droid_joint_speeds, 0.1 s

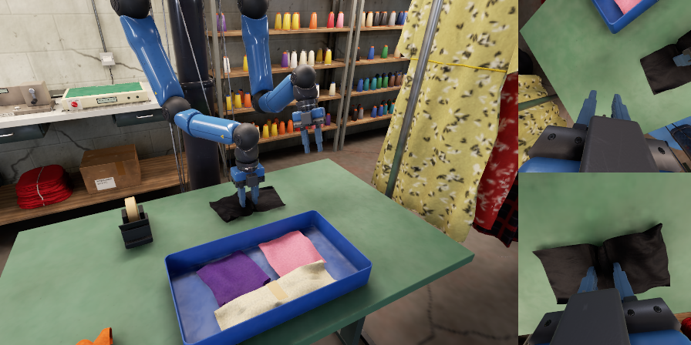R joints -26 21 73 0 -94 28, 515 -5 16, 0 0 -100, -3 -100 0, 32. L joints 0 9 115 0 -102 -45, 539 215 168, 38 0 -93, -66 -71 -27, 30. Torso joints 716. Base. Camera 1225 -290 548, -79 36 -49, 42 91 -1

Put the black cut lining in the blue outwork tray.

[-0.01, -0.01, -0.04, 0.00, 0.05, 0.01, 0.66, 0.00, 0.00, 0.00, 0.00, 0.00, 0.00, 0.68, 0.000, 0.000, 0.000, 0.00]
